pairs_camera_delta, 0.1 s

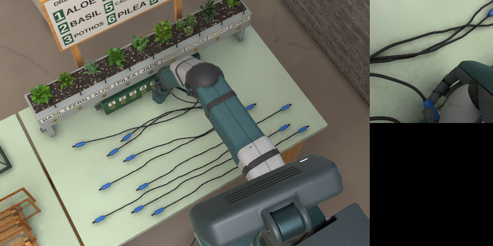R -58 -125 1878, 28 -30 91, -64 65 41, 3, tips 17 33 107, 18 56 109, 6 46 62. Base. Camera 1684, -1 -42 -91

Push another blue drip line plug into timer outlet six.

position x=-4 y=-5 z=+3 rotation rx=-1.8 ry=+1.2 rz=+0.6 grip=-3 thumb thumb_x=-1 thumb_y=+6 thumb_z=-4 index index_x=+3 index_y=-11 index_z=-7 middle middle_x=+0 middle_y=+0 middle_z=+0 | base forward=+0 left=+0 turn_left=+0.0
